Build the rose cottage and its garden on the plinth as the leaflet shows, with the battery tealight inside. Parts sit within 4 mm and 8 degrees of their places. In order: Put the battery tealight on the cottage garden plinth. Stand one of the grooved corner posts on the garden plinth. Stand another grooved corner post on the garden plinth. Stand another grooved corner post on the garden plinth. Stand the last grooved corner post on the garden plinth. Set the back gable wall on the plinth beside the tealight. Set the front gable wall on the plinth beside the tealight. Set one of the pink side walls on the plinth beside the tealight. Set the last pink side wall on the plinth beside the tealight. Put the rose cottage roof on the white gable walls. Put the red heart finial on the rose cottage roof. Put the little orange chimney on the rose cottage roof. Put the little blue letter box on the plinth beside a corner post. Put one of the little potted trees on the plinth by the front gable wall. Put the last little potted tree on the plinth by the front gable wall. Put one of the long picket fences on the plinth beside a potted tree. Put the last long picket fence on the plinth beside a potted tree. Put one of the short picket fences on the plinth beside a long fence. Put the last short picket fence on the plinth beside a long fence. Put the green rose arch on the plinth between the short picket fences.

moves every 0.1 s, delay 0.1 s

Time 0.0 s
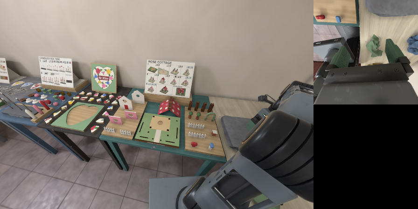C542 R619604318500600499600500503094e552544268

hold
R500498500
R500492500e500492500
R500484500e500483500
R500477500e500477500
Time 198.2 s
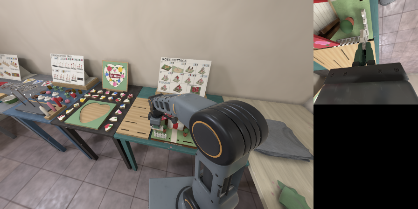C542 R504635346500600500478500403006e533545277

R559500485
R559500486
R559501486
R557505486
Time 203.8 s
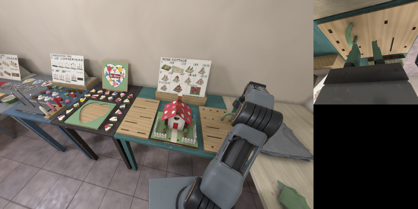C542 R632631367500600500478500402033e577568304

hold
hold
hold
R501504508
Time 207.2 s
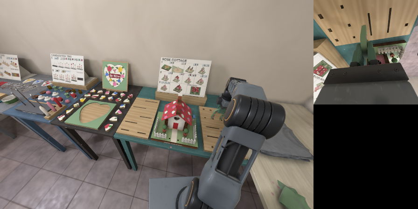C542 R601623366502600501477501403013e562555296

R444475478
R444475478
R444475478
R444475479
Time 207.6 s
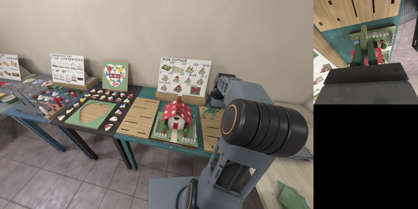C542 R578613358502600501477501403013e549546281

R444474479
R444474479
R443475479
R443478479
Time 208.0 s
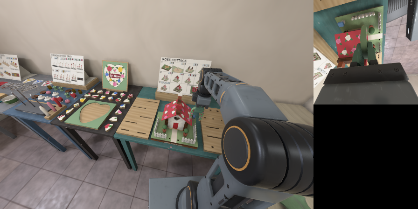C542 R555602349502600501477501403013e542543267

R444484479
R451505481
R461530485
R477550492
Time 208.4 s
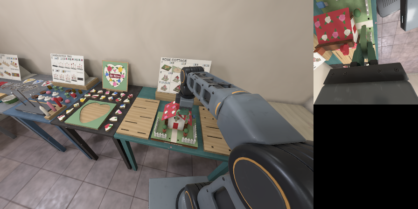C542 R533601341502600501477501403013e541543257

R491559498
R499562500500500501500
R500558500
R500545500
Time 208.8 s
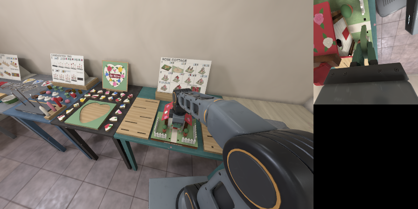C542 R529625339501600500477500403013e541543261

R500531501
R500516500
R500505500
hold
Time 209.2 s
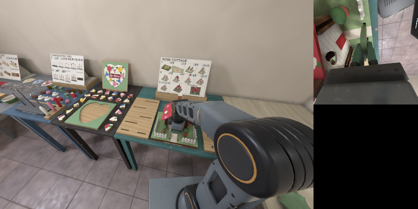C542 R529636339501600501477501403013e540543267

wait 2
R500501500
R500504500
R501506500
R501506500
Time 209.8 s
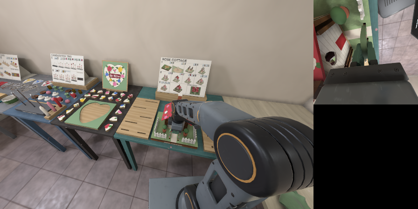C542 R529637339501600501477501403013e540543267

R501505499
R500505499
R500506500
R500506501
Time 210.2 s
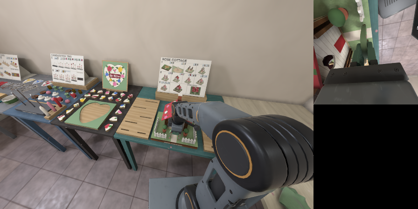C542 R529639339501600501477501403013e539543269

R500506500
R500506500
hold
hold
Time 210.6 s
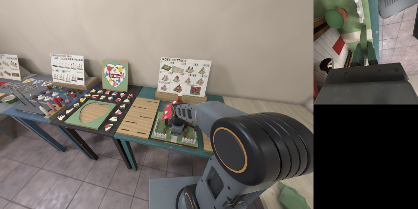C542 R529642339501600501477501403013e539543270

hold
R500500500500500500513
hold
hold
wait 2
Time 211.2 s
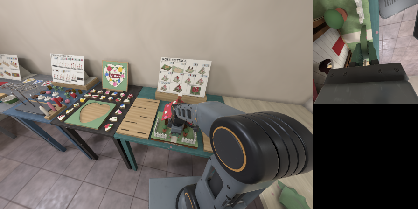C542 R529642339501600501477501403021e539543270

hold
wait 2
R500491500
R501481500500500500540
R509472497500498500540
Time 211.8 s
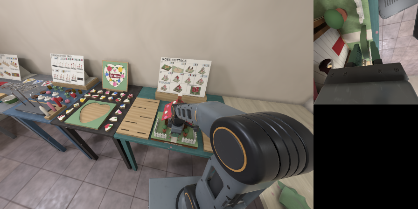C542 R529641339501600500477501403026e539543269

R519469493500496500540
R534475487500494500540
R546484483499491500540
R552490480499490500540
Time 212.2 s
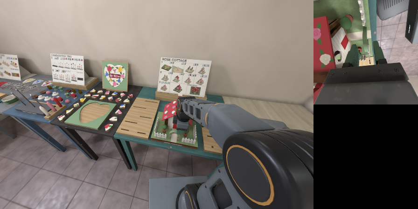C542 R537629336501600501482501402043e541543260

R553491480500490500540
R552490480500490499533
R552490480499489499500
R550491481499490499500
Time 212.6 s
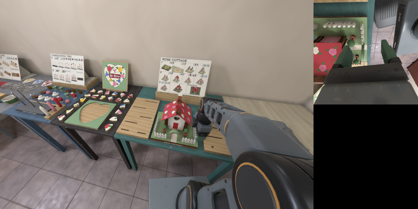C542 R558625328500600501497501400079e539543252

R546492483499491499500
R536494487499493499500
R524496491500495500500
R512498496
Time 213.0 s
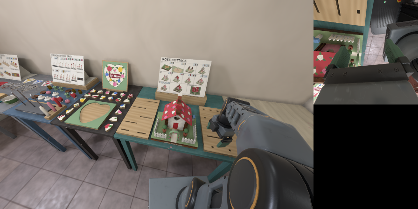C542 R576622321500600500510500400094e536543252

hold
R501500500499500499500
hold
hold
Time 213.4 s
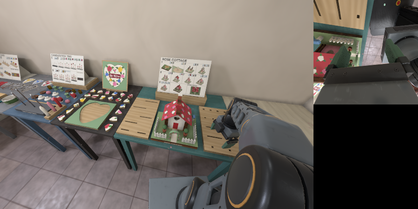C542 R580621319500600500512500401094e536543252

hold
hold
hold
hold
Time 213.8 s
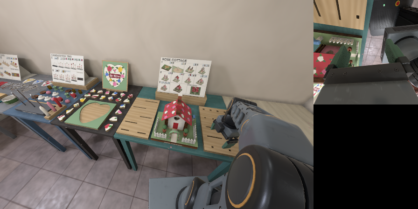C542 R580621319500600499512499401094e536543252

hold
hold
hold
hold
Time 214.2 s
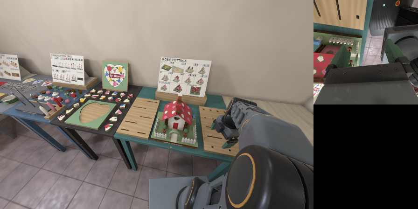C542 R580621319500600499512499401094e536543252

done
